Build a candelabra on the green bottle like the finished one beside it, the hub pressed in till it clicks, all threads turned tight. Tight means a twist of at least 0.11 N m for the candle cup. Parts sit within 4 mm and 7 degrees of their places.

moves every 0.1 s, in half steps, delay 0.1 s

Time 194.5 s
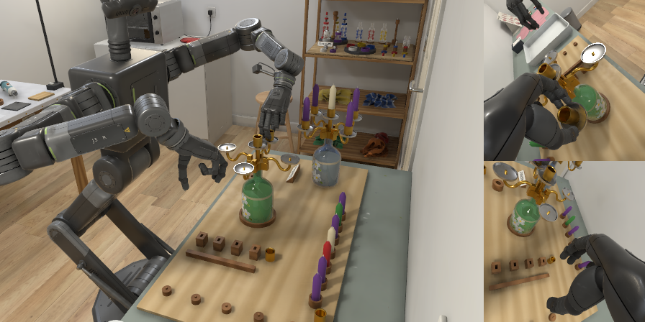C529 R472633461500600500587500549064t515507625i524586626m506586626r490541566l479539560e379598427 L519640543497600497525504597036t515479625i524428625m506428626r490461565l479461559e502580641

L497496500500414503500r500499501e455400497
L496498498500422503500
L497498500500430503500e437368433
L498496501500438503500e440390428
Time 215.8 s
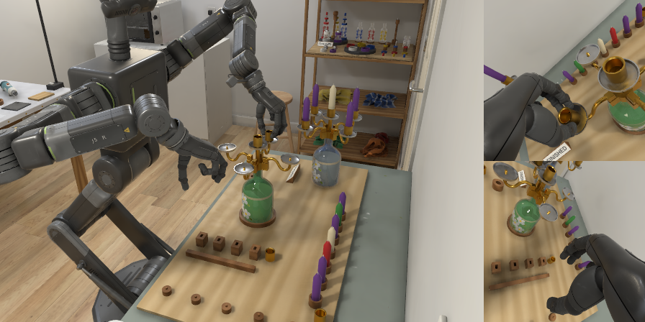C529 R472634461500600499587500549064t515507625i524586626m506586626r490541566l479539560e379598427 L519641543498600496424501565019t515472624i525438626m506437625r490460563l479461557e497565636

L500498503497574497500t502479493i497513496m499510496r500500497l500500498e511550543
L500498503499572496500t502476491i497513495m500511495r500500497l500500498e523578538
L500498503499574496500t502476492r500500497l500500498e530602532
L501500504499576496500l500499498e531610518
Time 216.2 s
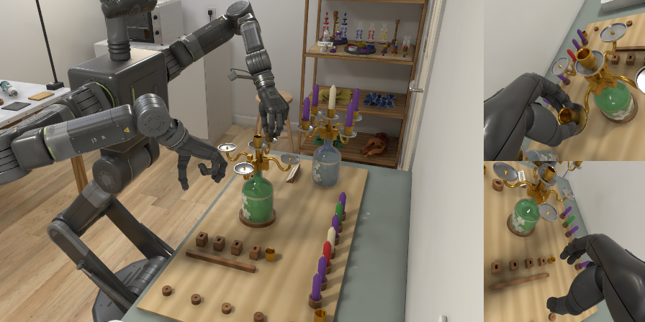C529 R472633460500600500587500549064t515507625i524586626m506586626r490541566l479539560e379598427 L518640543498600496465503594019t515471624i524438626m506437625r490460560l479460554e501579644

Re500498500 L501498504499584496500m499510496r500499498l500499498e531614499
L501498504498594494500
L501500504498602494500
L501498504498608494500r499499499l500499499
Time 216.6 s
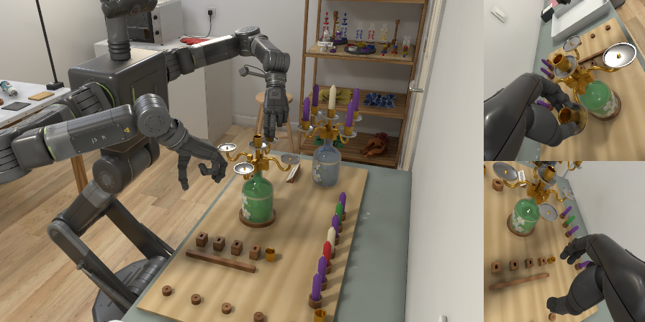C529 R472634460500600500587500549064t515507625i524586626m506586626r490541566l479539560e379598427 L519641543498600496523505597019t515471624i523438626m506437625r491459558l479459552e506597640

L500498503498610494500
L500500503498612494500e522512404
L500500503498612494500i498514495r500499499
L498498501499608493500e510488396
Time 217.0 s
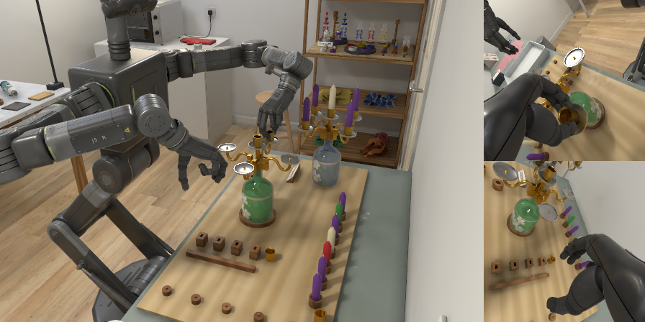C529 R473634460500600499587500549064t515507625i524586626m506586626r490541566l479539560e379598427 L519641543498600495583505555019t515471624i523438626m505437625r490459557l478458551e511601623

L497498503499576496500
L497498503500536497500
hold
hold
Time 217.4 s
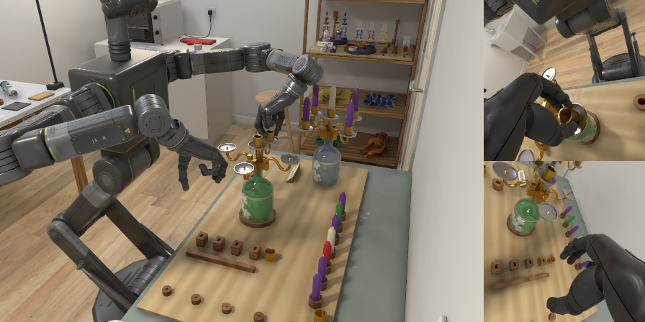C529 R473634460500600500587500549064t515507625i524586626m506586626r490541566l479539560e379598427 L519641543498600494599503515019t516471624i524438626m505437625r490458556l478458551e512600614

hold
L500498503502522499500t500477492r500499499
L500498503500544497500e499492456
L500498503499556496500
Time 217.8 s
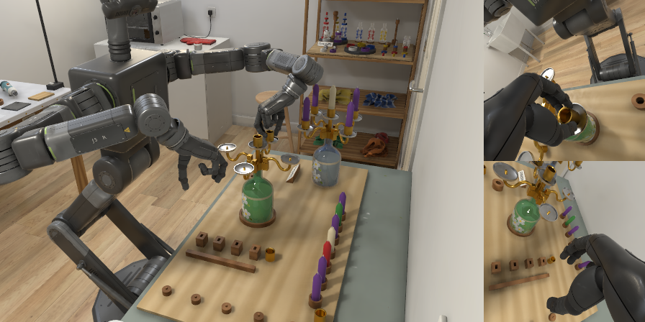C529 R473634460500600499587500549064t515507625i524586626m506586626r490541566l479539560e379598427 L519641543498600495600502506019t516471624i524438626m505437625r490457556l478458551e512599610

L500498503497554497500e496482456
L498498504499536498500
hold
hold
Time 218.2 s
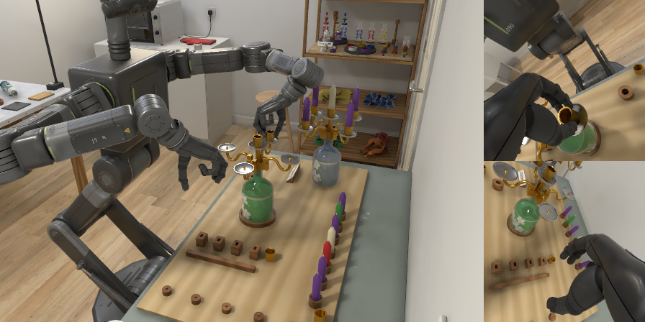C529 R472634460500600500587500549064t515507625i524586626m506586626r490541566l479539560e379598427 L519641543498600494597500476019t517471624i524438626m505437625r490457556l478458551e511597604

Lt498477492
hold
L498498504500508500500e499490490
L498498504500524500500e494474481
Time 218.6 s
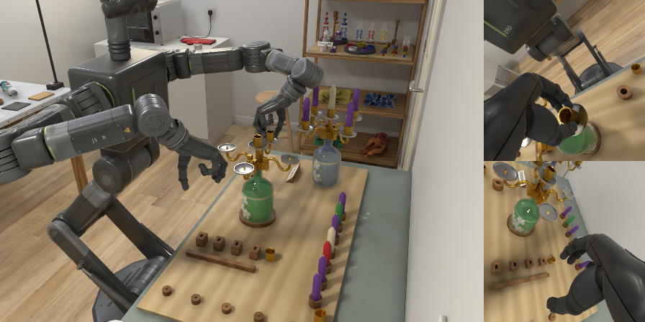C529 R473634460500600499587500549064t515507625i524586626m506586626r490541566l479539560e379598427 L519641543498600495597500475019t516471624i524438626m505437625r490457556l478458551e511596604

L497498503500528497500
L498498501500518497500e495484486
hold
L498498504t497477492
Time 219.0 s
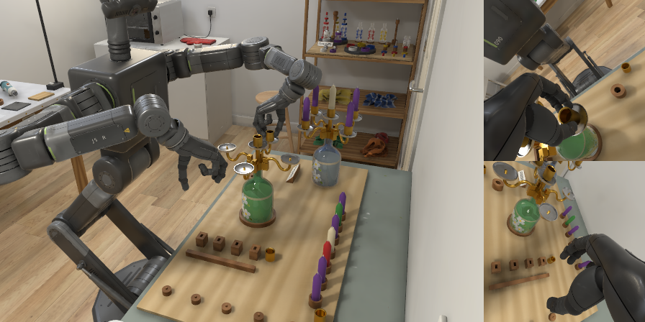C529 R473634460500600500587500549064t515507625i524586626m506586626r490541566l479539560e379598427 L519641543499600495593499463019t517471624i523438626m505438625r490457556l478458551e510593601

hold
Lt497482494i499510497m500507497
L498498504500492500500t499494498i500504499m500503499
L498496504500482500500t500501500i500499500m500499500
L500496503498480501500t500501500i499498500
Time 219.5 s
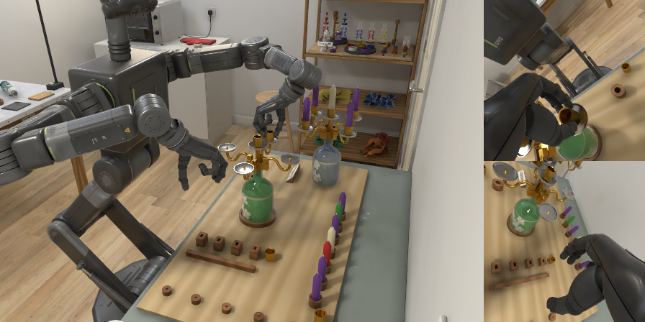C529 R473634460500600500587500549064t515507625i524586626m506586626r490541566l479539560e379598427 L519641543499600495594499466020t516472624i524438626m505437625r490457556l478458551e510593603

L500496503498484501500t500501500i499498500m500498500
L498492501500490500500t500502500i500498500m500498500
L498486501500496500500t500505500i500494500m500494500r500501501l500501501
L498476501t499510500i500489500m501489500r500501502l501502503
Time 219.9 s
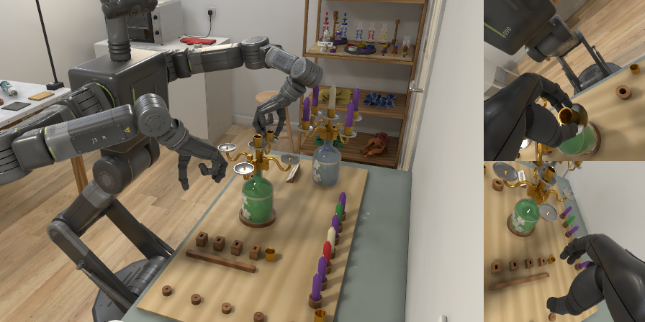C529 R473634461500600499587500549064t515507625i524586626m506586626r490541566l479539560e379598427 L519640543499600495597500476025t516475624i523434626m505434625r490457556l478458551e510593604

L497468508500496500500t499508500i500490500m501490500r500502506l501502505e498482504
L489460533500472500500r500501504e500474555
L480458565500442500500e496474615
L472466599500416500500r500500502l500500502e485484669
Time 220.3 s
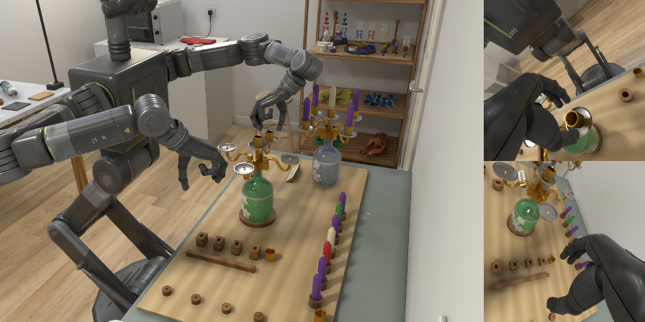C529 R473634460500600500587500549064t515507625i524586626m506586626r490541566l479539560e379598427 L518633546500600495599499488044t515483624i523424626m506424625r490459561l479461556e510588615

L462482618501400502500e464492696
L456508620501394502500r500500502l500500502e439506704
L453536610503392503500r500500502l500500502
L455570592501392504500r500500502
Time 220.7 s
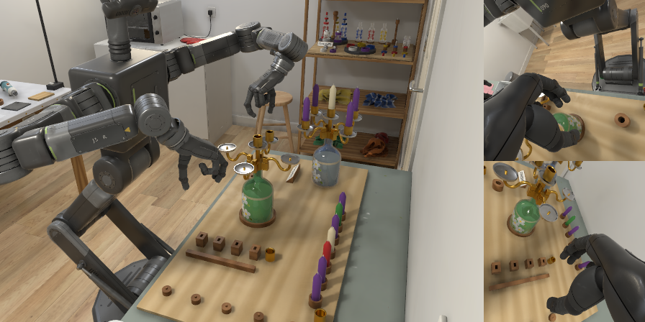C529 R473633461500600499587500549064t515507625i524586626m506586626r490541566l479539560e379598427 L511632568503600497585499552045t515483624i523423626m506423625r490459563l479461558e499589653

L462592573500394503500r500500502
L470604557500394503500r500500502
L477610547500394503500
L482604537500402503500
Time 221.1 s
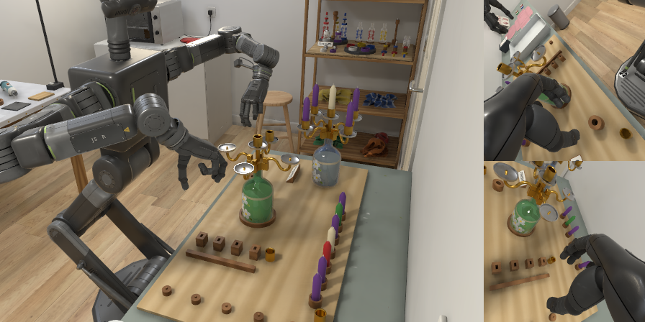C529 R472633461500600500587500549064t515507625i524586626m506586626r490541566l479539560e379598427 L504651582502600500528499596045t515484624i523423626m506423625r490459566l478461559e480600677

L485594532498410501500
L490588528498416501500
L493584525498420501500
L496578522500426500500
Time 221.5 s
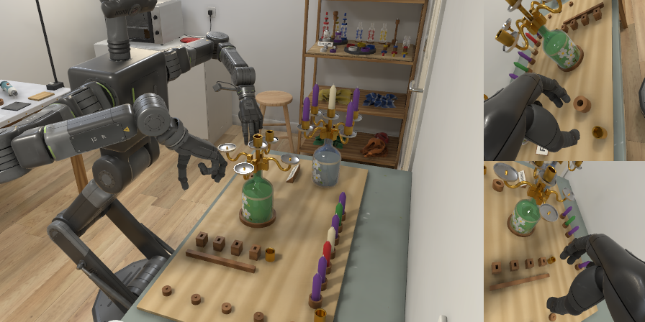C529 R472633461500600499587500549064t515507625i524586626m506586626r490541566l479539560e379598427 L500670589500600500467500595045t515483624i523423626m506423625r490459566l478461559e470606684

L497574518500432500500
L499570511499436498500
L504558505499452498500
L503542500499476498500
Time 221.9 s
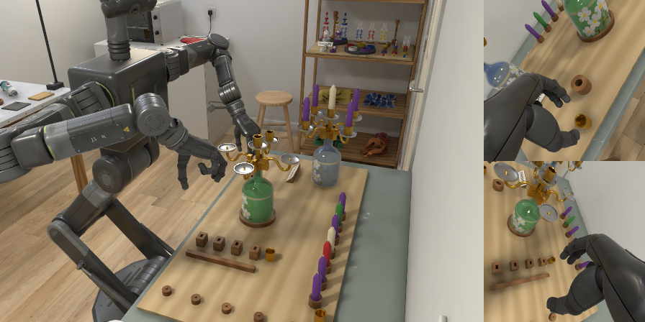C529 R472633461500600499587500549064t515507625i524586626m506586626r490541566l479539560e379598427 L499684592500600501433499574045t515483624i523423626m506423625r490459566l478461559e471609683

L503524500
L502510499
L503502500
hold
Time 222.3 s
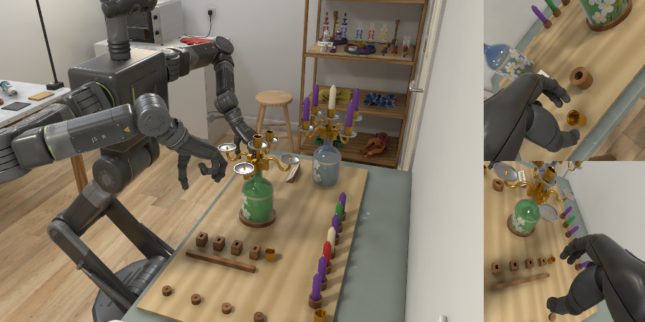C529 R472633461500600499587500549064t515507625i524586626m506586626r490541566l479539560e379598427 L500690592500600500425500566045t515483624i523423626m506423625r490459566l478461559e475611681

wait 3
L502498499
hold
hold
L502502499t500499500i500502500
L502512499500498500500t500495500i500506500m500505500
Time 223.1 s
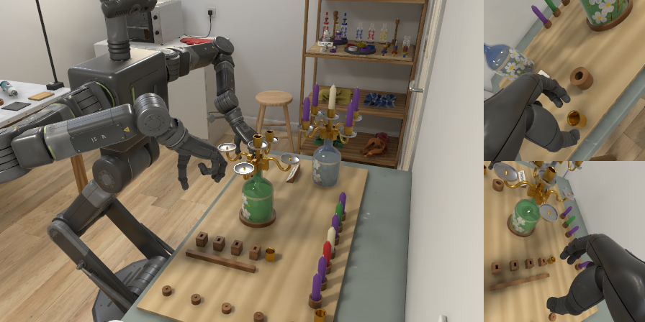C529 R472633461500600499587500549064t515507625i524586626m506586626r490541566l479539560e379598427 L500690592500600500425500566045t515483624i523423626m506423625r490459566l478461559e475611681

L500522497
L500528497t500495500i500506500m500505500
L502528499t500495500i500507500m500505500
L503522500i500507500m500505500
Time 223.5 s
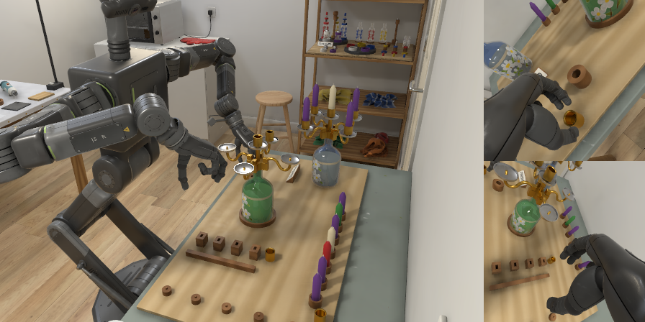C529 R472633461500600499587500549064t515507625i524586626m506586626r490541566l479539560e379598427 L500694591500600500425500566034t515478625i523431626m506429625r490459566l478461559e477613679

L500514500t500496500i500507500m500505500
L500506500t500495500i500507500m500505500
Lt499495500i500507500m500505500
Lt499500500i500502499m500505500
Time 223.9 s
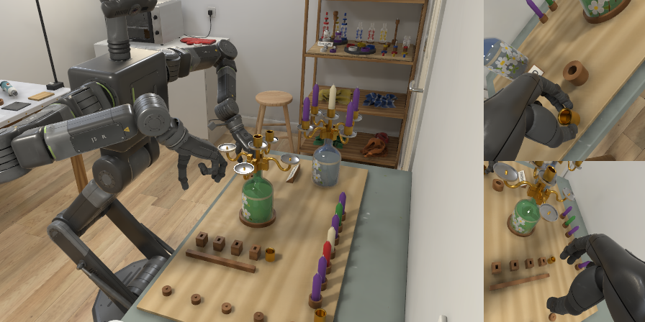C529 R472633461500600499587500549064t515507625i524586626m506586626r490541566l479539560e379598427 L500697591500600500425500566023t515474625i524438626m506434625r490459566l478461559e478613678

Lt500497499i500504498m500501499
Lt502490498i499506498m500502499r500500499
Lt502483496i499508498m500504498r500500497l501500497
Lt503481495i498510497m500507497
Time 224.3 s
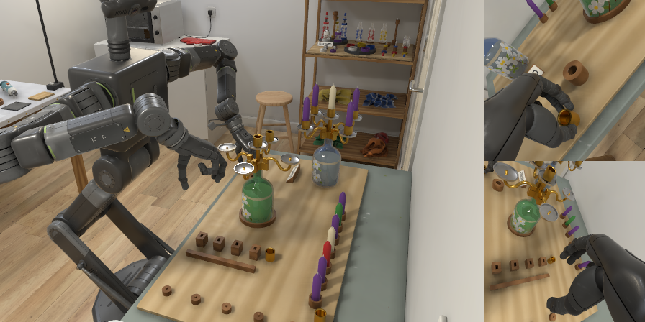C529 R472633461500600499587500549064t515507625i524586626m506586626r490541566l479539560e379598427 L500697591500600500425500566021t515474625i524440626m506436625r490459565l478461559e478613678

L500498500r500500497
L500490500i498511497m500508497r500500497l501499498
L502478496l500499498e501488502
L507458478r500500497l500500498
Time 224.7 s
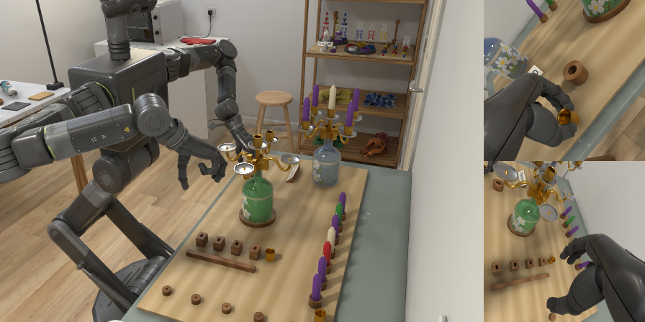C529 R472633461500600499587500549064t515507625i524586626m506586626r490541566l479539560e379598427 L500696591500600500425500566019t515473624i525440626m506437625r490459561l479460555e478613679

L510442457500496500500l500500498
L511416430500476500500r500500497l500499498
L508394411498452501500
L503380402497434500500e617472361
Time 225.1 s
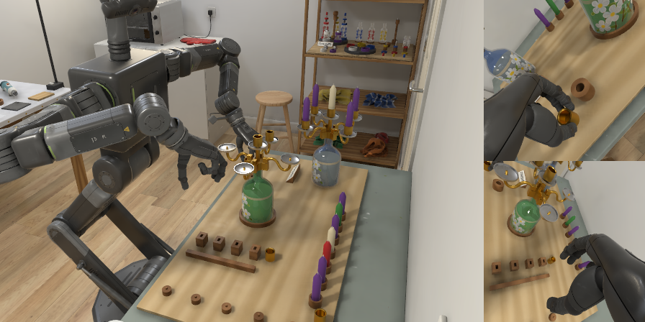C529 R472633461500600499587500549064t515507625i524586626m506586626r490541566l479539560e379598427 L502683581500600500418500558019t515473624i525441626m506437625r491459558l479459553e489610669

L491374404497422500500r499499498l500499498e618456325
L479372409497418497500e600442299
L468374411499420498500e567410288
Re501500502 L458378409499424498500r500498499e526368289
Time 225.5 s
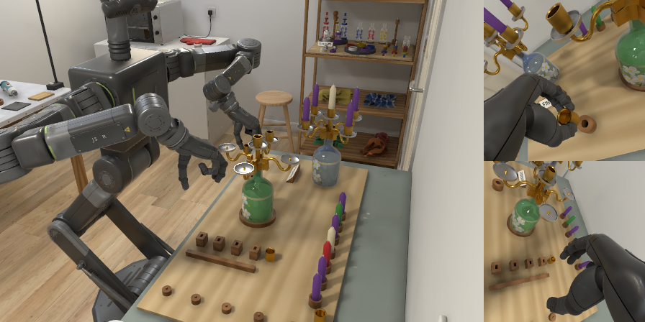C529 R473634461500600499587500549064t515507625i524586626m506586626r490541566l479539560e379598427 L500659563501600497400502509019t515472624i525441626m506437625r490459556l478458551e509599632

L450384406499426496500e483336300
L443402398499430496500e442338315
L441424395500440497500e415358335
L451460413499462498500e422404380
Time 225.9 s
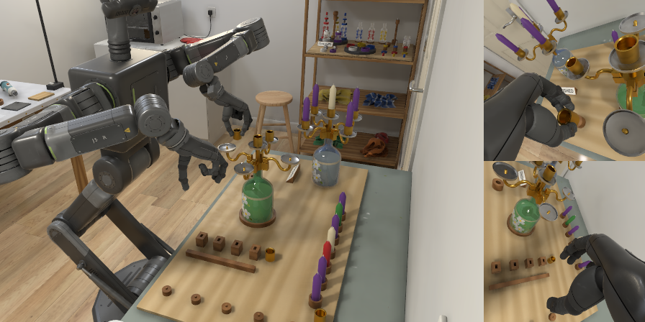C529 R472634460500600499587500549064t515507625i524586626m506586626r490541566l479539560e379598427 L491638543505600498408504461019t515472624i525441626m506437625r490457556l478458551e501569595

L467486441e442444424
L485500471e466472461
L495502488e479482482
L497500497e482482492
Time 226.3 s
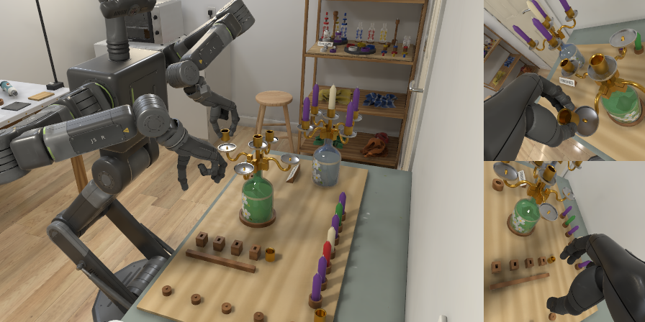C529 R472634460500600500587500549064t515507625i524586626m506586626r490541566l479539560e379597427 L485635532506600499413504451019t515472624i525441626m506437625r490457556l478458551e492560585

Le485482495
hold
hold
hold
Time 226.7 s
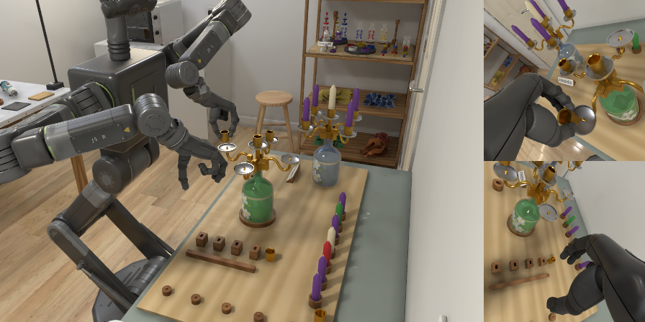C529 R472633460500600500587500549064t515507625i524586626m506586626r490541566l479539560e379597427 L484635531506600498413504451019t515472624i525441626m506437625r490457556l478458551e491558585

hold
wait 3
L498498504
hold
hold
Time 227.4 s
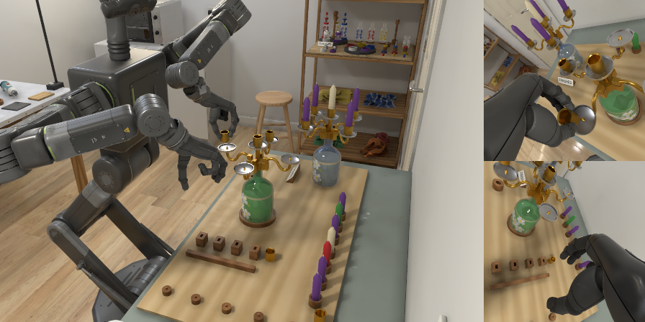C529 R472634460500600500587500549064t515507625i524586626m506586626r490541566l479539560e379597427 L484635531505600498413504451019t515472624i525441626m506437625r490457556l478458551e491558585

hold
L501500502
L502502499499500498500
L502504496
L503506495497500497500t503483495i497510496
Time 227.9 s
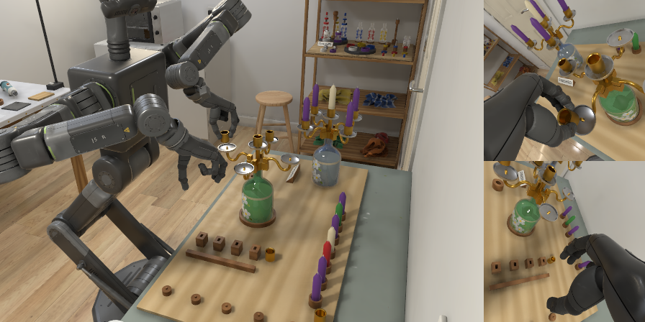C529 R472634460500600499587500549064t515507625i524586626m506586626r490541566l479539560e379597427 L485636531506600498413504451019t515472624i525441626m506437625r490457556l478458551e491558584

L505506496497500497500
L505506496497500497500
L503504497
L502504499
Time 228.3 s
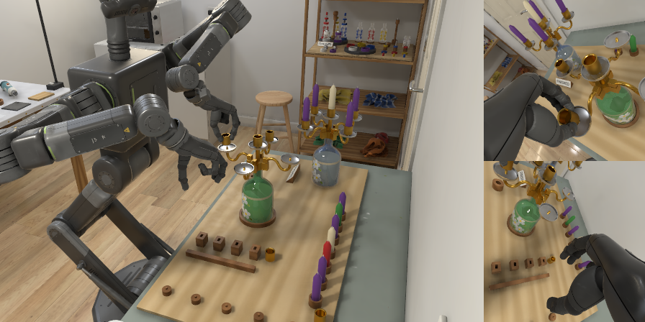C529 R472634460500600500587500549064t515507625i524586626m506586626r490541566l479539560e379597427 L486637529508600497413505451018t516472624i524441626m506437625r490457556l478458551e491559583

L501504502
L500506503
L500508503
L500508503
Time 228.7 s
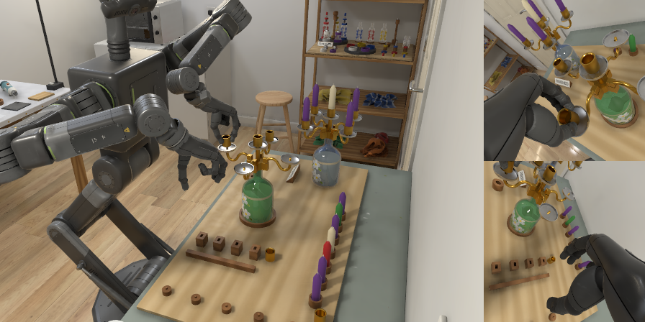C529 R472634460500600500587500549064t515507625i524586626m506586626r490541566l479539560e379597427 L486639529508600496413505451018t516472624i524441626m506437625r490457556l478458551e491560582

L500506503
hold
hold
hold
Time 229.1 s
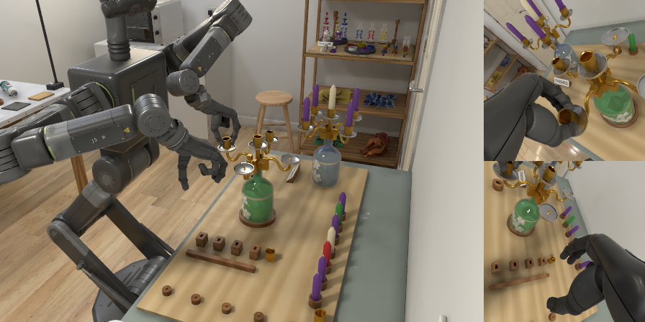C529 R472634460500600500587500549064t515507625i524586626m506586626r490541566l479539560e379597427 L486640529508600497413505451018t517472624i524441626m506437625r490457556l478458551e491560582

L498498501500520500500t501481495i498511496
L498498501502542499500
L498498501502566499500t501481494m500508497
L497498503503584497500i497511496e517492559
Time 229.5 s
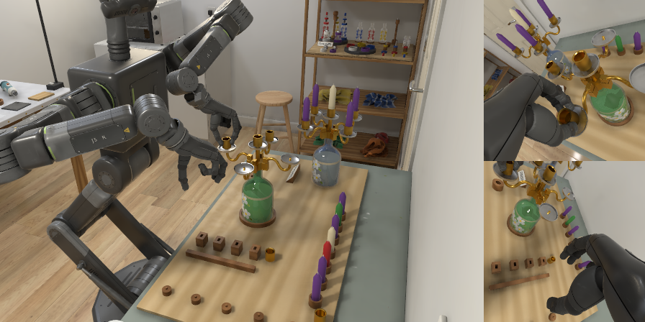C529 R472634460500600500587500549064t515507625i524586626m506586626r490541566l479539560e379597427 L486640529507600496404506474018t517472625i525441626m506437625r490457556l478458551e493560586

L497498503504604499500
L497498503506614498500e534508606
L497498505506620498500
L497498505506618498500e531532627
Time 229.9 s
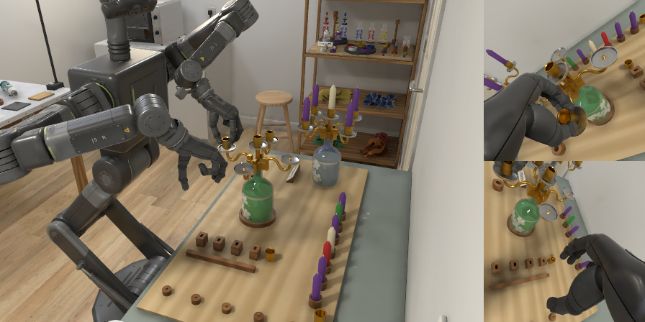C529 R472633460500600500587500549064t515507625i524586626m506586626r490541566l479539560e379598427 L485640529505600495412507547018t517472624i524441626m507437625r490457556l478458551e499562606

L497498505504610499500
L497498505504602499500e506522593
L498498504503592500500e497508569
L498498504503580500500t500482495
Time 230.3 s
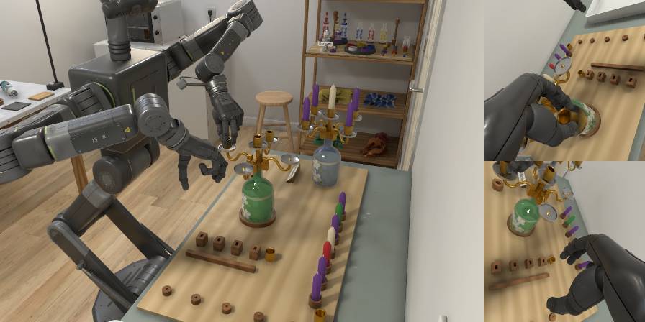C529 R473633460500600499587500549064t515507625i524586626m506586626r490541566l479539560e379598427 L485640530503600496465504593018t516472624i524441626m507436625r490457556l478458551e501566625

L498498504503570500500
L500498503502568499500e516540518
L501498502502570499500e533578516
L503498503502574499500e542612506
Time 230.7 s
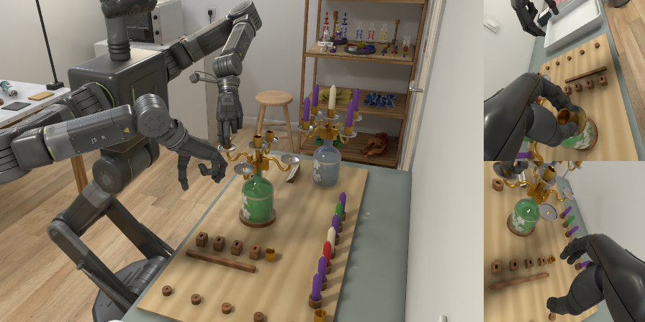C529 R472633460500600500587500549064t515507625i524586626m506586626r490541566l479539560e379597427 L484640530502600497511503599018t515472624i524441626m507436625r490457556l478458551e504574629

L501498504503576500500e540622489
L501500504504588499500e534612465
L503500503506604498500
L503500503506618498500
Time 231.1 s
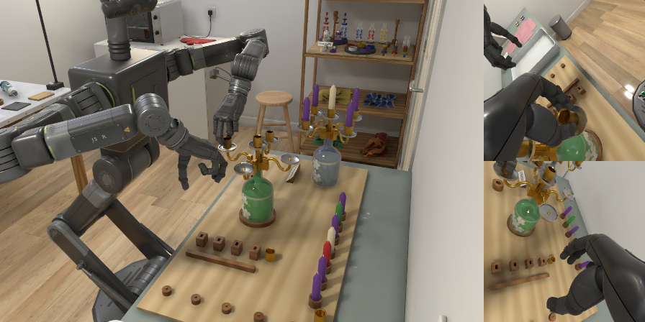C529 R472634461500600499587500549064t515507625i524586626m506586626r490541566l479539560e379598427 L485640530501600499565500576018t515472624i524441626m507437625r490457556l478458551e510595624

L503498500506622498500
L503500500505622496500e499514387
L501500502505622496500
L503500503506624495500e482488388
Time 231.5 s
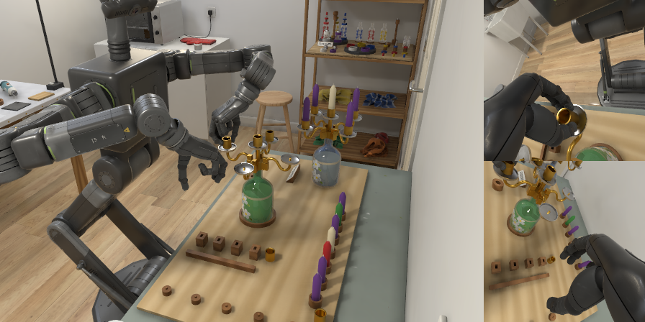C529 R472634460500600499587500549064t515507625i524586626m506586626r490541566l479539560e379597427 L485640530503600500600497504018t516472624i524441626m507436625r490457556l478458551e511600603

L503500500507624496500e472456392
L503498500508622493500e462414401
L503498500508620493500e449394414
L501498502508622493500e444400427
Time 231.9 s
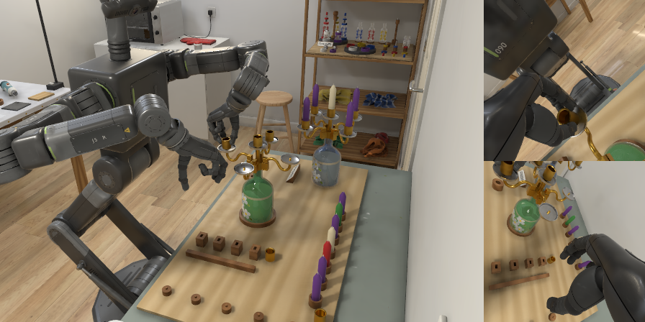C529 R473634460500600500587500549064t515507625i524586626m506586626r490541566l479539560e379598427 L485640530505600501570497428018t515472624i524441626m507436625r490457556l478458551e505587584

L501498502506622495500
L503498503506622495500e472472461
L501498504506620495500e480476480
L501496504506594495500
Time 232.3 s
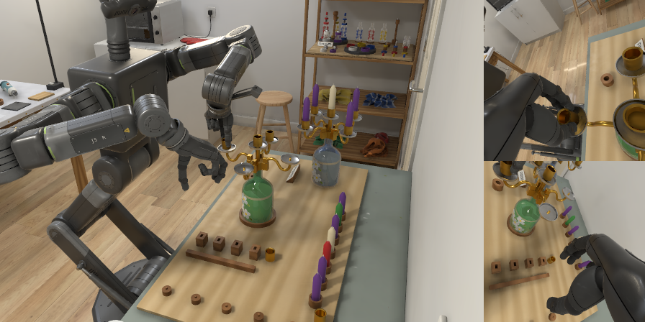C529 R473634460500600500587500549064t515507625i524586626m506586626r490541566l479539560e379597427 L486640530507600499504499400018t516472625i524441626m507437625r490457556l478458551e499580577

L500498503503548497500
hold
L498498501499502498500
hold
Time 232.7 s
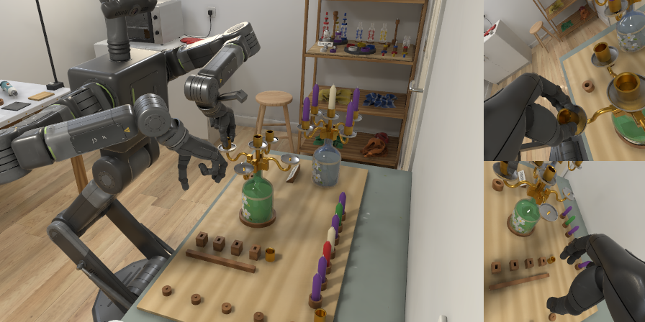C529 R473634460500600499587500549064t515507625i524586626m506586626r490541566l479539560e379597427 L486640530508600499473501404018t516472625i524441626m507437625r490457556l478458551e498577576

Lt501487497i499507498m499506498
L500498503500498500500t500496499i500502499m500502499
L500498503500494500500t500501500i500499500m500499500
L500498503500490500500t500501500i499499500m501499500
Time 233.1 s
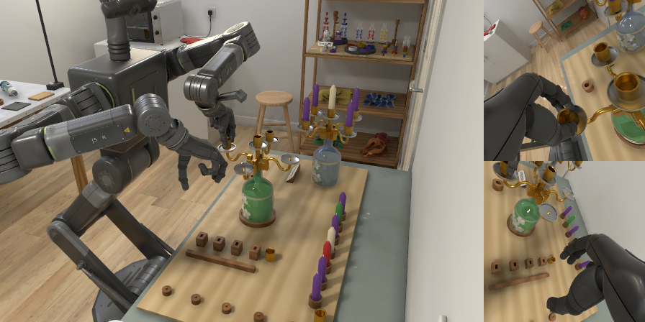C529 R472634460500600500587500549064t515507625i524586626m506586626r490541566l479539560e379597427 L486640530508600499474501403021t516473625i525440626m506436625r490457556l478458551e498577576

L500498503498480501500t500502500i499498500m500498500
L498498504496446501500t500502500i500498500m500498500
L498498504494412502500t500505500i500492500m500494500r500501502l500501501
L498498504493392504500t500506500i500488499m500493500r500502504l500502503e512506516
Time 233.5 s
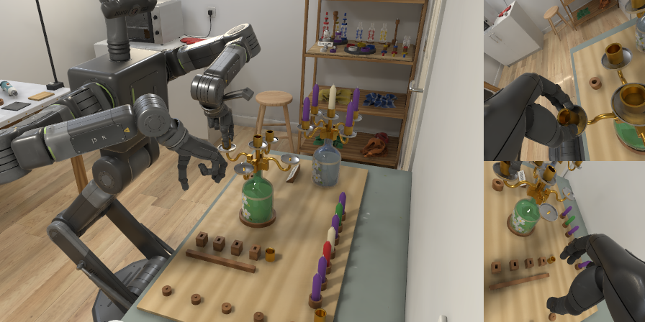C529 R472634460500600500587500549064t515507625i524586626m506586626r490541566l479539560e379597427 L486640530508600499508499400027t515476625i524436626m507432625r490457556l478458551e499580577

L500498503493390504500t500504500i500491500m500495500l501502506
L500498503493390504500t500500499i500496500r500501506e520500544
L498498504493390504500t500499500
L498498504491390502500r500500504l500500502
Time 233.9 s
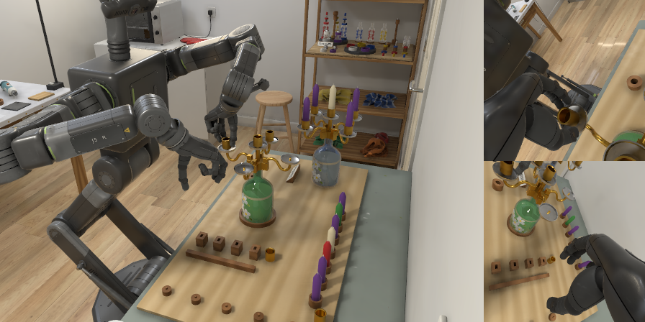C529 R473634460500600500587500549064t515507625i524586626m506586626r490541566l479539560e379597427 L486640530506600500574496433037t515479624i524428626m507427626r490459563l479461557e503580585

L498498504491390502500l500500502e532522586
L498498504491390502500r500500502
L497498503494390502500l500500502
L497496503494390502500r500501501
